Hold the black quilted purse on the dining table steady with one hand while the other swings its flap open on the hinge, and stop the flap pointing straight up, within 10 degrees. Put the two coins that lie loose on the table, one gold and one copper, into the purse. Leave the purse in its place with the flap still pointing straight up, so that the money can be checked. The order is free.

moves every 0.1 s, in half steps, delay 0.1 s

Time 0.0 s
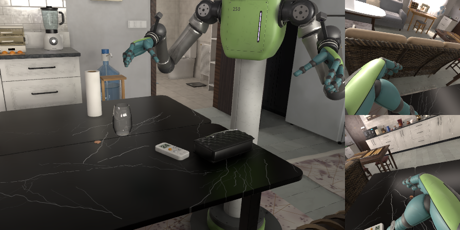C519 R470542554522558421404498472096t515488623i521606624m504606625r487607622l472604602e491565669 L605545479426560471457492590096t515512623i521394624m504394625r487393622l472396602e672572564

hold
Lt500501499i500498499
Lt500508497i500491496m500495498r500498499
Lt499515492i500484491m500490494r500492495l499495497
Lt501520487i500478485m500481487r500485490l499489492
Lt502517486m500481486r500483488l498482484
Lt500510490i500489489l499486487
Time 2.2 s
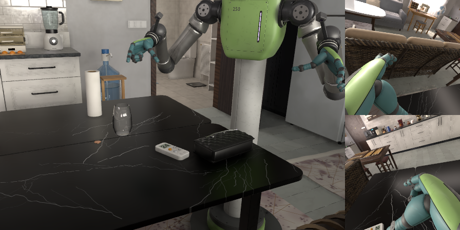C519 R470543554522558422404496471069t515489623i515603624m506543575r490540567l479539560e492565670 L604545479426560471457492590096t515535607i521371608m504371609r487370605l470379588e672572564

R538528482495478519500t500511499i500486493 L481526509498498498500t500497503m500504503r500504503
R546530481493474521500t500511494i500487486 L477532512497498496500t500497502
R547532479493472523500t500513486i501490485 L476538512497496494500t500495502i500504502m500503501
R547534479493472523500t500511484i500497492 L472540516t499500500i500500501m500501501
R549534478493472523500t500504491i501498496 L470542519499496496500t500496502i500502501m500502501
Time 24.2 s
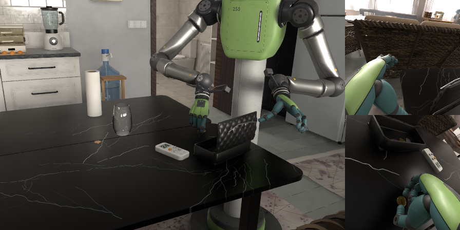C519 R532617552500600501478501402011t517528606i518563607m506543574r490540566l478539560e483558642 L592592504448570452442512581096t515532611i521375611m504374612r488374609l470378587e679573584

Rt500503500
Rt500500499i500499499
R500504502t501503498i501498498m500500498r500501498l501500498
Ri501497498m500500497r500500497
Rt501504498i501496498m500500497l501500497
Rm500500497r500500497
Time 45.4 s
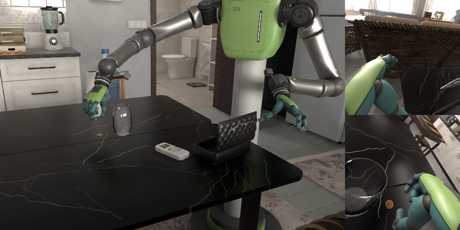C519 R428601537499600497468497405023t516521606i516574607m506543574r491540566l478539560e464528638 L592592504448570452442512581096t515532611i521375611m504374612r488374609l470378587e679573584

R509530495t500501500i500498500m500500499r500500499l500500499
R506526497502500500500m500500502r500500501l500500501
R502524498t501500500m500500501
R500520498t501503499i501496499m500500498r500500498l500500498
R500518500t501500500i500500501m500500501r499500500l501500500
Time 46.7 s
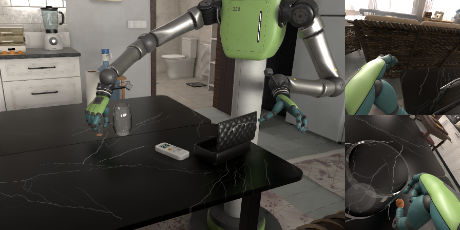C519 R430611536500600500469500405021t517522607i517572608m506544575r490540566l479539560e468534632 L592592504448570452442512581096t515532611i521375611m504374612r488374609l470378587e679573584

R498512500
R498510500
R498510500
R496512499500500502500
R495510497
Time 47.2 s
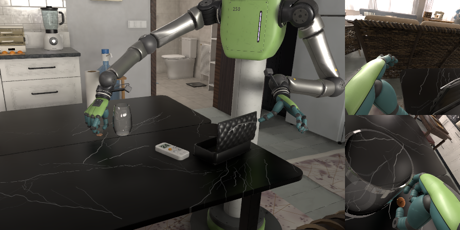C519 R429614537500600500469500405021t517522607i517572608m506544575r490540566l479539560e469535631 L592592504448570452442512581096t515532611i521375611m504374612r488374609l470378587e679573584

R496510499
R496510499
R493510497
R493510497
R494510499
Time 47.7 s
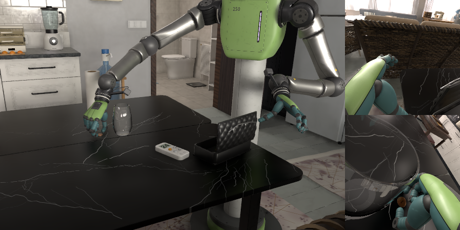C519 R427616536500600500469500405021t517522607i517572608m506544575r490540566l479539560e471537628 L592592504448570452442512581096t515532611i521375611m504374612r488374609l470378587e679573584

R495510497
R500500500
R503500504i499502501
hold
hold
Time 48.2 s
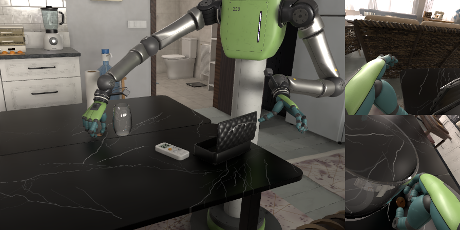C519 R427617536500600500469500405021t517522607i517572608m506544575r490540566l479539560e472537627 L592592504448570452442512581096t515532611i521375611m504374612r488374609l470378587e679573584

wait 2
Rt500504500i500497501
Rt500505499i500495500
Rt500505500
Ri500495500
Ri500495500
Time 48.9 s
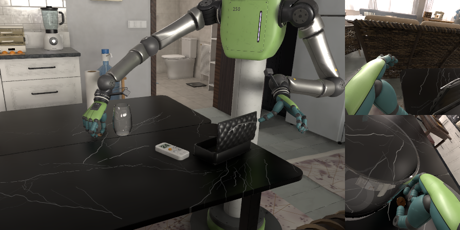C519 R427617536500600500469500405015t517526606i517568608m506544575r490540566l479539560e472537627 L592592504448570452442512581096t515532611i521375611m504374612r488374609l470378587e679573584

Rt500501500
Rt501502499i501495500
R500502500t501503500i501495501
Rt500504500
Rt500501499i500499499m500500499r500500499
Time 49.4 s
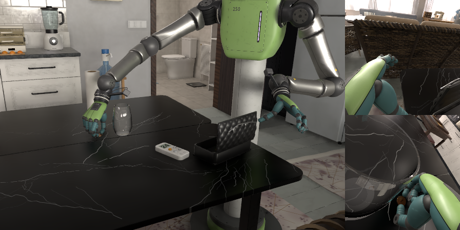C519 R427617536500600500469500405010t518528607i518563608m506544575r490540566l479539560e472537627 L592592504448570452442512581096t515532611i521375611m504374612r488374609l470378587e679573584

Rt500504498i500497498m500500497r500500497l500500498
Rl501500497
Rt500505498i500495498m500500497r500500497
R500504500t500504498i501495498m500500497r500500497l501501497
Rm500500497
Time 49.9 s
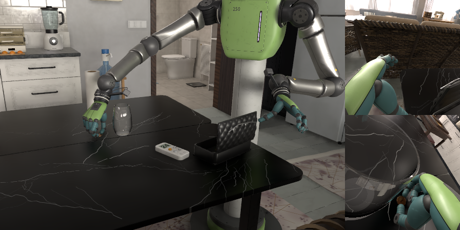C519 R427617536500600500469500405010t517529607i518563608m506544572r490540563l479539557e472537627 L592592504448570452442512581096t515532611i521375611m504374612r488374609l470378587e679573584

Rm500500497r500500497l500500498
Rm500500497r500500497l500500498
hold
Rm500500497r499501498l500501498
hold
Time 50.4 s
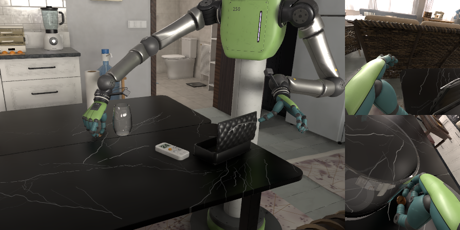C519 R427617536500600500469500405010t518529607i518563608m506544566r490540559l479540553e472537627 L592592504448570452442512581096t515532611i521375611m504374612r488374609l470378587e679573584

hold
R500494500m500501499r500501499
R500484500
R498464498
R495444497
R493420493498498500500
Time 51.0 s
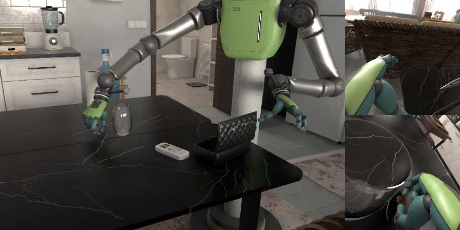C519 R427613536500600500469500405010t518529607i518563608m506545564r490542558l479541552e470535629 L592592504448570452442512581096t515532611i521375611m504374612r488374609l470378587e679573584

R496404488492498501500
R501396478484500504500
R508400471479500505500e478466530
R528412459477500506500
R552432456477500508500
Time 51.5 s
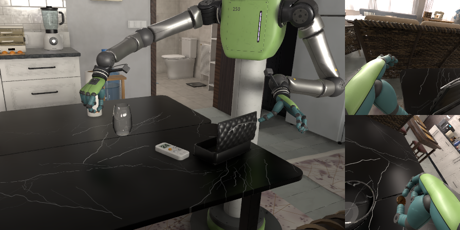C519 R427588530496599489470489405010t518529607i518563608m506545564r490542557l479541552e464526637 L592592504448570452442512581096t515532611i521375611m504374612r488374609l470378587e679573584

R576460452481500505500
R592486454486500504500
R599500457490500503500
R602506464492500501500
R603510474
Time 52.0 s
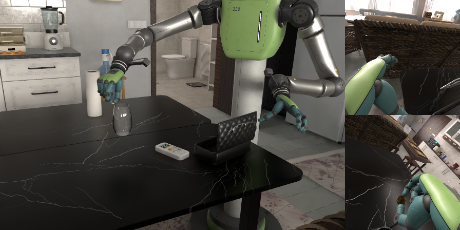C519 R447578518491596474471473408010t518529607i518563608m506545564r490542557l479541552e464528637 L592592504448570452442512581096t515532611i521375611m504374612r488374609l470378587e679573584

R607514484
R610516491e522534487
R609520496e524534484
R609520498502502500500e527536480
R607520498504502499500
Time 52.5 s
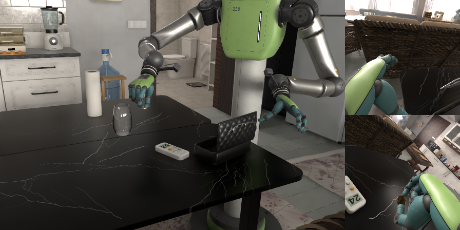C519 R476582514491596472470471409010t518529607i518563608m506545564r490542557l479541552e470539634 L592592504448570452442512581096t515532611i521375611m504374612r488374609l470378587e679573584

R607520496
R609520498502500500500
R609518498502502500500
R607520496e543532463
R609520496504500499500e547528461
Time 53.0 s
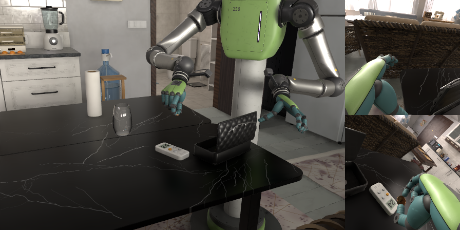C519 R506587513491596474468472409010t518529607i518563608m506545564r490542557l479541552e481549626 L592592504448570452442512581096t515532611i521375611m504374612r488374609l470378587e679573584

R609518496504500499500e552530458
R603522486506502497500e560526452
R599526473510500497500e566518441
R592530456516498496500e574506428
R580536443517498493500e576496426
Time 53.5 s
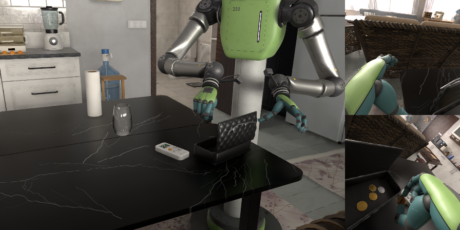C519 R535593510493597479467478408010t518529607i518563608m506545564r490542557l479541552e496556613 L592592504448570452442512581096t515532611i521375611m504374612r488374609l470378587e679573584

R561550450515498494500
R537560466512500496500
R518562483
R505556495
R498544502
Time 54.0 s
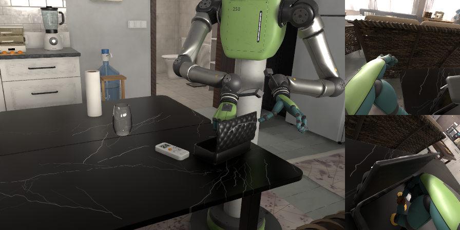C519 R549607499497600491467490406010t518529607i518563608m506545564r490542557l479541552e513557600 L592592504448570452442512581096t515532611i521375611m504374612r488374609l470378587e679573584

R498530500
R500516500
hold
hold
hold
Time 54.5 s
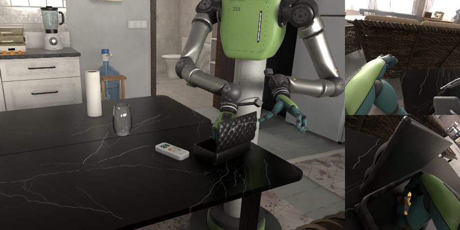C519 R549614500497599490467490406010t518529607i518563608m506545564r490542557l479541552e515559601 L592592504448570452442512581096t515532611i521375611m504374612r488374609l470378587e679573584

Rt500502499i500497499
Rt501500500i500499500
Rt500499500i500501500
Rt500498500i500502500
Rt499497500i500503500
Rt499493501i499508500m500499504r500500503l500500502
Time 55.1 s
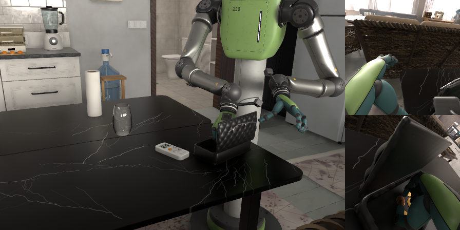C519 R549614500497599490467490406012t518528607i518564608m506545564r490542557l479541552e515559602 L592592504448570452442512581096t515532611i521375611m504374612r488374609l470378587e679573584

Rt499495500m500500506r500499504l500499503
Rm500500506
Rt500499499m500500506l501498503
Rm500499504r500500502l501499503
Rl501499503
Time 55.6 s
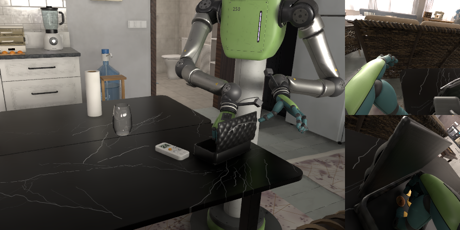C519 R549614500497599490467490406021t517522607i517572608m506544572r490541561l479539556e515559602 L592592504448570452442512581096t515532611i521375611m504374612r488374609l470378587e679573584

Rm500500501r500500502
R500486500m500500501r500500502l500500502
R500464500r500500502e483488494
R496438503r500500502
R491416507
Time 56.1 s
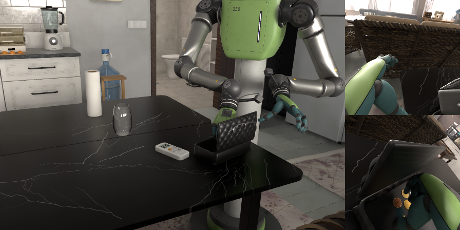C519 R549609500497599490467490406021t517522606i517572608m506543574r490541565l479539559e513558601 L592592504448570452442512581096t515532611i521375611m504374612r488374609l470378587e679573584

R482414525498498500500
R465424548492496501500
R449440566488496504500e424496558
R443448575486496504500e420494571
R441454578486496504500e425494580
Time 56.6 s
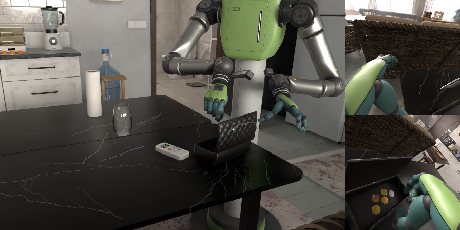C519 R540588511495598483470483406021t517522606i517572608m506543574r490541566l479539560e499555608 L592592504448570452442512581096t515532611i521375611m504374612r488374609l470378587e679573584

R441456580486496504500e430490585
R441456580486496504500e435484589
R445460575488496504500e443480588
R453464564488496504500e451478578
R461470552490496503500
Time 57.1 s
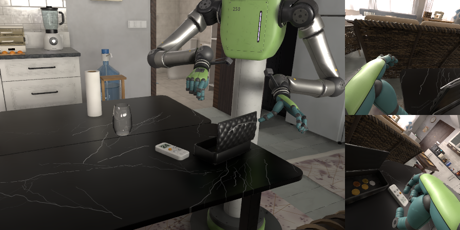C519 R525576532492595470474470408021t517522606i517572608m506543574r490541566l479539560e481552631 L592592504448570452442512581096t515532611i521375611m504374612r488374609l470378587e679573584

R477482532
R490494514
R498500502500500500500
hold
hold
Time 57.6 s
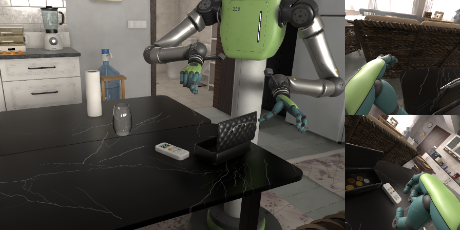C519 R520573537492594467476466409021t517522606i517572608m506543574r490541566l479539560e475549641 L592592504448570452442512581096t515532611i521375611m504374612r488374609l470378587e679573584

hold
hold
R500500500
hold
hold
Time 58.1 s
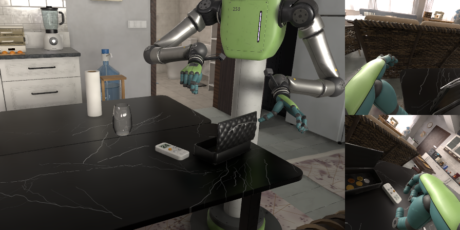C519 R520573537492594467476466409021t517522606i517572608m506543574r490541566l479539560e475549641 L592592504448570452442512581096t515532611i521375611m504374612r488374609l470378587e679573584

done
